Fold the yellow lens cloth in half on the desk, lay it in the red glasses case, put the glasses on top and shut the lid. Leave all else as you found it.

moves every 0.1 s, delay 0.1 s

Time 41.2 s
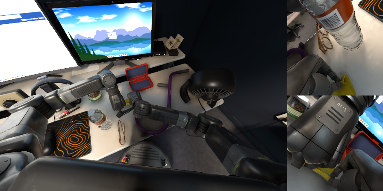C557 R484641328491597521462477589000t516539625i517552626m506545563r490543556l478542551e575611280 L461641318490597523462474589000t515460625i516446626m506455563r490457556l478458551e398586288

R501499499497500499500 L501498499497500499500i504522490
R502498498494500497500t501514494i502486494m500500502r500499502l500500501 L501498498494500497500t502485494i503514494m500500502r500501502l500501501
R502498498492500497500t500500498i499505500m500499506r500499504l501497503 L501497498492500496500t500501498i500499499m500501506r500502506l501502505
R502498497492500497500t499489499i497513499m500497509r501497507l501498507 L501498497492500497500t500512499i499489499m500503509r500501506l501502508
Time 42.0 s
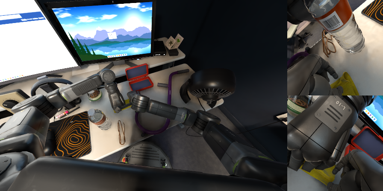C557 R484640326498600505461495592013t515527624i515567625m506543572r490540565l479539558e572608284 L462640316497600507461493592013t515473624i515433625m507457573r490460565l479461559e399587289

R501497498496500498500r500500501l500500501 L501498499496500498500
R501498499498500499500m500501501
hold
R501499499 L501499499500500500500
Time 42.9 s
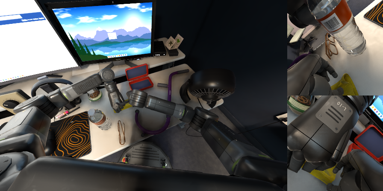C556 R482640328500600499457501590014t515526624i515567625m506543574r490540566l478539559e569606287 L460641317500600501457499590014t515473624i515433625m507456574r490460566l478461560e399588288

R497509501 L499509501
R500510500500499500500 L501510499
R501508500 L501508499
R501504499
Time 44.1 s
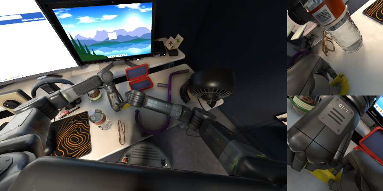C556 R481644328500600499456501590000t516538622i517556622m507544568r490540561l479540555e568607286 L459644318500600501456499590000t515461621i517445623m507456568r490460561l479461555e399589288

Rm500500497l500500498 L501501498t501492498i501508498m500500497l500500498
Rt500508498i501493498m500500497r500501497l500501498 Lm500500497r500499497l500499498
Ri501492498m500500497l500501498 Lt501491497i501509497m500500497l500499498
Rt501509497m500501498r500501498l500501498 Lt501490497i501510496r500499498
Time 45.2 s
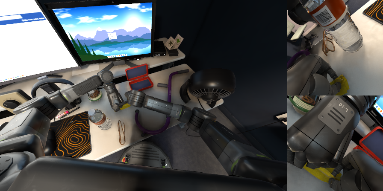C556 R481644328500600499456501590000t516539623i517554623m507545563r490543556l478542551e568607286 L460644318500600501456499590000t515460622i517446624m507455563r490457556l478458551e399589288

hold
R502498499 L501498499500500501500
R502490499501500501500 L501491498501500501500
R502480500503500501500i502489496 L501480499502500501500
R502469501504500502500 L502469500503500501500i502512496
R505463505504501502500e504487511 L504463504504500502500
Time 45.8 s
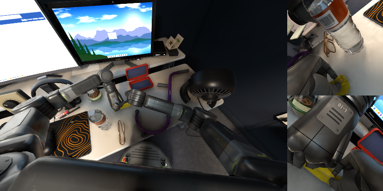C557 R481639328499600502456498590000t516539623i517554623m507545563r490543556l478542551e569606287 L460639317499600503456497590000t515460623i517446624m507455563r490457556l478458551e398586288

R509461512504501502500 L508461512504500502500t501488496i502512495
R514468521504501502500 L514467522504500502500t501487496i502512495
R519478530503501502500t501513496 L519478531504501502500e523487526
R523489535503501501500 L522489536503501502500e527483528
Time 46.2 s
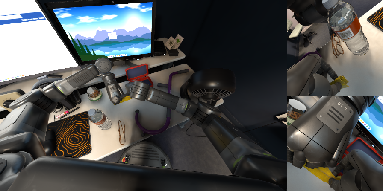C556 R485625335496600507457492590000t516539623i517554624m507545563r490543556l478542551e573600291 L463625324496600509456490589000t515460623i517446624m507455563r490457556l478458551e403581296

R524495537503501501500i502488496 L523496538503501502500t501487495i502513495e531485527
R523499537503501501500t501513495 L523499538503501502500e534490523
R523500537504501502500i502487495 L522500537504502501500
R523499538504501502500t501514495i502487495 L523499538504502501500t502486495
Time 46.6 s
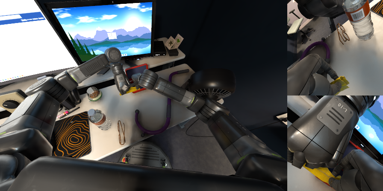C557 R494624351495599511458488590000t516539623i517555624m507545563r490543556l478542551e578596292 L472624340493599512458486590000t515460623i517446624m507455563r490457556l478458551e417576306

R524500537503501502500 L523500538504501501500t501486495
R523500537503502501500 L523500538504501502500
R523500536504502501500i502486495 L522500537504501502500i502514494
R519499531 L519500532503501501500
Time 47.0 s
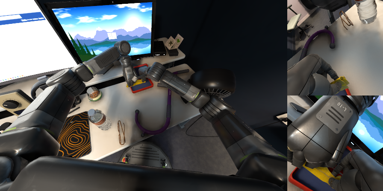C557 R503624367493599515460483590000t516539624i517554624m507545563r490543556l478542551e580594293 L481624357492598517460481590000t516460623i517446625m507455563r490457556l478458551e435572313

R515499523502500501500t501515494e503492504 L514500524503501501500
R509499514502500501500e502494503 L508499514
Rt501516494i502486494
hold
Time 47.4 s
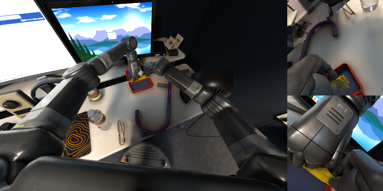C557 R508624376492598518461480590000t515539624i516554625m507545563r490543556l478542551e581592294 L486624366491598520461478590000t516460623i517446625m507455563r490457556l478458551e445569315

Ri503486494
hold
hold
hold
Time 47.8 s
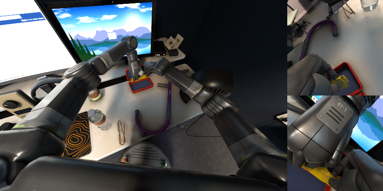C557 R508624376492598518461480590000t516539624i518554625m507545563r490543556l478542551e581592294 L486624366491598520461478590000t516460623i517446625m507455563r490457556l478458551e445569315

hold
R499499499 L500499499
hold
hold
hold
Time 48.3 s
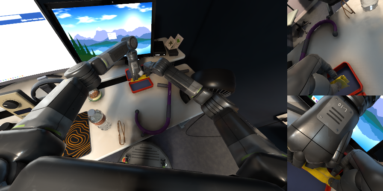C557 R508624376492598518461480590000t516539624i518554625m507545563r490543556l478542551e581592294 L486625366491598520461478590000t516460623i517446625m507455563r490457556l478458551e445569315

hold
R499505500502500501500 L500505500502500500500
R499512502503500501500 L499512502504500501500
R499519501504500502500 L498519501504500502500
R499521500504500502500 L499521499504500502500
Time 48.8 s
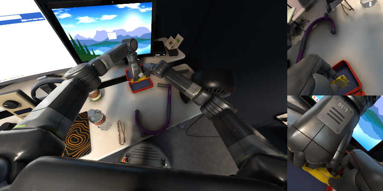C557 R507629377491597522461476589000t516539624i518554625m507545563r490543556l478542551e581595292 L485629367490597524462474589000t516460623i517446625m507455563r490457556l478458551e445571314

R502522494 L502521494
R504519489 L504518489500500500500
R505516487498500499500 L504517487497500499500
R505514489495500498500 L504515488495500498500
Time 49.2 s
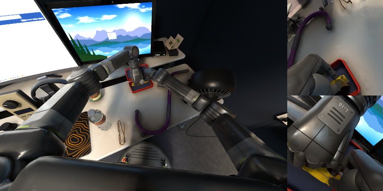C557 R509637374490597523462475589000t516539624i518554625m507545563r490543556l478542551e582600288 L486637364489596524462474589000t516460623i517446625m507455563r490457556l478458551e444576313

R504512491494500497500 L504513490494500497500
R503510492494500497500 L504510492495500497500
R501506494 L502505494497500498500
hold
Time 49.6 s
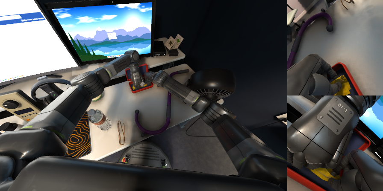C557 R510642370493599515461483591000t516539624i518554625m507545563r490543556l478542551e582600288 L488642360493598517461481590000t516460623i517446625m507455563r490457556l478458551e446579312

L500499499
hold
hold
hold
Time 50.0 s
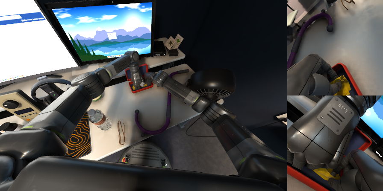C557 R510642370493599515461483591000t516539624i518554625m507545563r490543556l478542551e582600288 L488642361493598517461481590000t516460623i517446625m507455563r490457556l478458551e446579312

R500499500t500514495i500488495m500500501r500500501 L499498500t501488495i501512495m500500501r499500501l500500501
Rt500505498i499496498m500499505l500499501 Lt500496498i500504498m499499503r499500503l500500503
R500499500t499495500i498505500m500499506r500498505l500499504 L499499500t500506500i499495500m500503507r500501505l501502507
R500499500t500492501i499509501m499499509r500497509l501498505 L500499500t500509501i499491501m500503508r500502505l501502504
R500499501t500491501i499510501 L500499500t500510502i499490502m500501507r500501504l500501503
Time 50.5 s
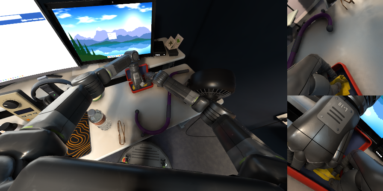C557 R510642371494599515461483591000t515536624i516558625m507543569r490541561l478540554e582600288 L488642361493598517461481590000t515464623i516442624m507457569r490458560l478460556e447579312

R500498500i499506501m500500505 L499498500t500506501i499494501m499499504l500500502
R501493499t500497500r500500502l500500502 L498493499t500502500i499498500m500500502r500500502
R502486499t500499500i499500500 L498486497m500500502r500500502e494494504
R503477499i500499500l500500502 L498477496r500500502l501500501e489490503
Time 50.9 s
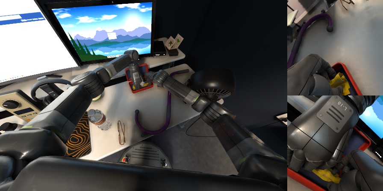C557 R510639371493599515461483591008t515530624i515564626m507543574r490540566l478540558e582599289 L487639361493598517461481590008t515470624i515437625m506457574r490458564l478460558e445577313

R505472499 L497473495e487490503
R505474499t500501500l501500501 L497475496r500501501l501500501
R504482499l501500501 L498482496r500501501l500501501
R501489499e503493504 L499489498
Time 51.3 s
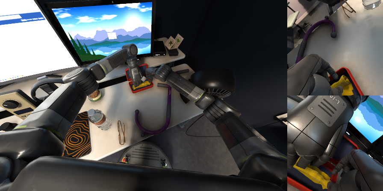C557 R512630371493599516461483591007t515531624i515563626m507543574r490540566l479539559e585595290 L486630360493598517461481590008t515469624i515437625m506457574r490459565l479461559e440574313

Lr500501501
hold
R501499499
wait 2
Rt500503500i500496500 L495494496
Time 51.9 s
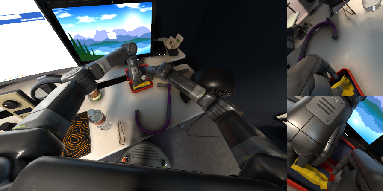C557 R512629371493599515461483591007t515531624i515563626m507543574r490540566l479540559e586594291 L486629360493598517461481590008t515469624i515437625m506457574r490460566l478461560e440574313

Rt500505500i501494500 L489488493
Ri501494500 L479479490
R498499499499500500500t500505500 L472471487
R492500499497500499500t500505498i501493498m500500499 L466466485e461484494
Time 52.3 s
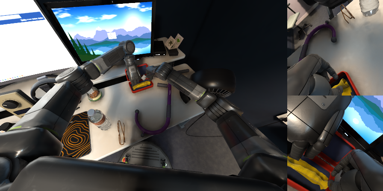C557 R512629371493599515461483591000t515535624i516557626m507543574r490540566l479540559e585594291 L480624357493598518461481590008t515469624i515437625m506457574r490460566l478461560e430572312

R484502500494500497500t500501500i500499500m499500500 L464464483e458473493
R474505500490500495500t499500500 L464463483e459468491
R468508499487500494500m500500501 L464463483e462468489
R472513500488500495500 L464462483e466472487
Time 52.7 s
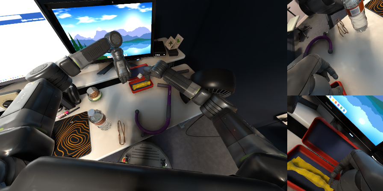C557 R503632370499600502460498592000t515538624i516555626m506543574r490540566l479540559e574591296 L464607350493598518461481590008t515469624i515437625m506457574r490460566l478461560e412561308

R482517500492500497500 L465462482e468472484
R493519500495500498500 L466463481e470474483
R499518498496500499500 L465465481e471474480
R502515498496500499500 L463470480e472479478
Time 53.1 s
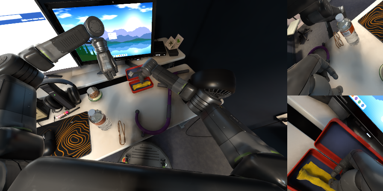C557 R499640370503600492461509591000t515537624i516556626m506543575r490540566l479540559e565590298 L450593342493598518461481590008t515469624i515437625m506457574r490460566l478461560e399550300

R501509498497500499500 L460473479e472479475
R501505497 L457479476e471485471
L455481476
L458483477
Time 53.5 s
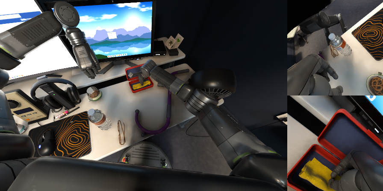C557 R499642370504599489461512591000t514537624i516556626m506543575r490540566l479540559e564590298 L434584334493598518461481590008t515469624i515437625m506457574r490460566l478461560e387544287

L462486479
L472489484e486495480
L481492490e491492486
L491495494e496494493
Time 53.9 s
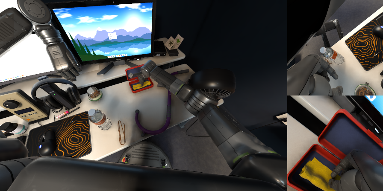C556 R499642370504599489461512591000t514537624i516556626m506543575r490540566l479540559e564590298 L420580327493598518461481590008t515469624i515437625m506457574r490460566l478461560e381542278

hold
L501498499
hold
Ri499501499
hold
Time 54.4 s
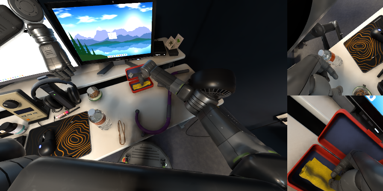C557 R499642370504599489461511591000t514537624i516556626m506543575r490540566l479540559e564590298 L419579326493598517461481590008t515469624i515437625m506457574r490460566l478461560e380542277

Rt500497500i499504499
R502501497t500492500i498510499
R503500496501500500500t501488500i498516499
R503500496i498516500
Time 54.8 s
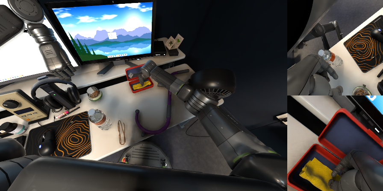C557 R499643369504599489461512591003t514533624i516560624m506543575r490540566l479540559e565591298 L419579326493598517461481590008t515469624i515437625m506457574r490460566l478461560e380542277

R503499496i498514501
R502499496501500501500i499510501
R502499496t500502500i500509501
R502499497501500501500t500508499i501498501m500500499r500500499
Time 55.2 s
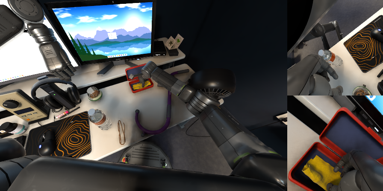C556 R500642368504600491460510591016t515527624i515572624m506543575r490540566l479540559e567592297 L419579326493598517461481590008t515469624i515437625m506457574r490460566l478461560e380542278

R502500497501500500500t501516497i502487499m500500497r500500497l500500498
R502500497t502522493i503477495
Rt502519493i503479494m500500497r500500497l501500497
Rt501508498i501492498m500500497r500500497
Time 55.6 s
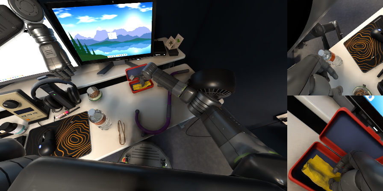C557 R500643367504600492460509591000t517545620i517557622m507543572r490540563l479540557e568592296 L419579326493598517461481590008t515469624i515437625m506457574r490460566l478461560e380542277

Rt498479505i498512504m500500502r500500502l500500502
Rm500500502r500500502
Rm500500503
Ri499507502m500500502r500500502
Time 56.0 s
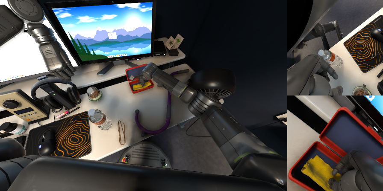C557 R500642367504600492460509591009t515530624i516564624m507543573r490540564l479539558e568592297 L419579326493598517461481590008t515469624i515437625m506457574r490460566l478461560e380542278

Ri499506501l500500501
hold
Ri498507501
hold
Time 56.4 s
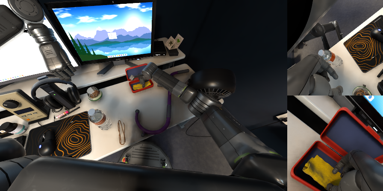C556 R500642367503600492460509591014t515526624i516566625m507543574r490540566l478539559e568592297 L419579326493598517461481590008t515469624i515437625m506457574r490460566l478461560e380542278

hold
Ri499506501
R501497499t500495500i499512501
R501490499t500489500i500519500
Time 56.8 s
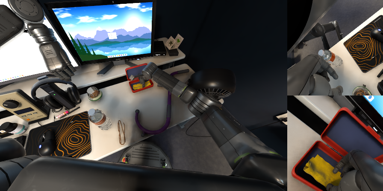C557 R500642367504600492460509591017t515525624i514570626m507543574r490540566l478540560e568592297 L419579326493598517461481590008t515469624i515437625m506457574r490460566l478461560e380542278

R501479497t500487500i500522499
R500467492501498500500t500489500i501507499
R498465483501494501500t500493500i500498500
R494473473501488501500t500498500i500494500
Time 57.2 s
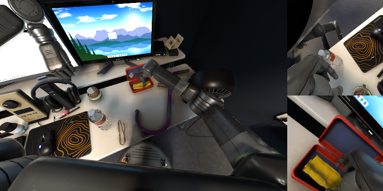C557 R500633365504600493459508591038t515513624i515587625m507543574r490540566l478540560e571590297 L419579326493598517461481590008t515469624i515437625m506457574r490460566l478461560e380542277

R490486465500484501500i500496500
R488493461500482500500
R488495461501481501500e511503496
R488495461501481501500
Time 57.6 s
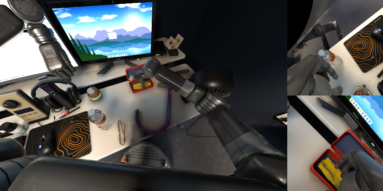C557 R496627351504600495439507579036t515511624i515582625m507543574r490540566l478540560e577591296 L419579326493598517461481590008t515469624i515437625m506457574r490460566l478461560e380542277

R488496461500481501500
R488496461500481501500
R488496460500481501500
R488496461501482501500
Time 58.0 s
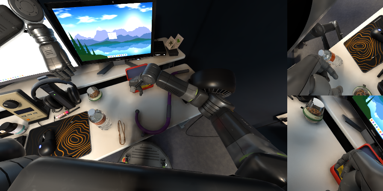C557 R491626336504600497420505560036t515512624i515582625m507543574r490540566l478540560e580593294 L419579326493598517461481590008t515469624i515437625m506457574r490460566l478461560e380542278

R488496460501481501500
R488496460500481501500
R488496459499481501500
R488496460500482501500
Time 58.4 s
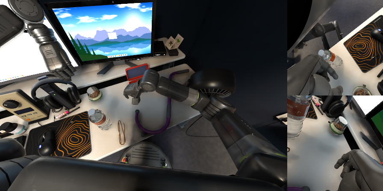C556 R485625320503600499407504537036t515512624i515582625m507543574r490540566l478540560e580594293 L419579326493598517461481590008t515469624i515437625m506457574r490460566l478461560e380542278

R488495460500481501500
R489495460500481501500
R489495460500481501500
R489496461500482501500e491499503
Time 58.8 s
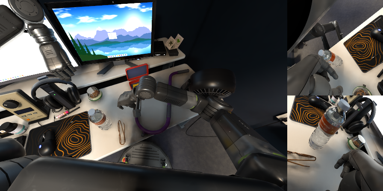C556 R481623304502600500401502511036t515512624i515582625m507543574r490540566l478540560e578595293 L419579326493598517461481590008t515469624i515437625m506457574r490460566l478461560e380542278

R489496461499482501500
R489495461499481502500
R490496464500483502500
R492497471500487501500
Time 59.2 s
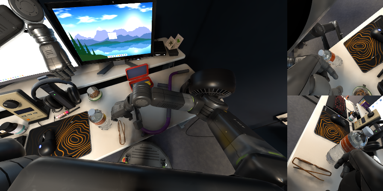C556 R476622288500600500401500484036t515512624i515582625m507543574r490540566l478540560e573595294 L419579326493598517461481590008t515469624i515437625m506457574r490460566l478461560e380542278

R495498481500492500500
R498498491500496500500
hold
hold
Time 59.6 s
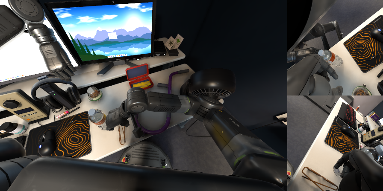C556 R474621281500600501403500474036t515512624i515582625m507543574r490540566l478540560e571595295 L419579326493598517461481590008t515469624i515437625m506457574r490460566l478461560e380542278

hold
hold
R501499500
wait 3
R500508498
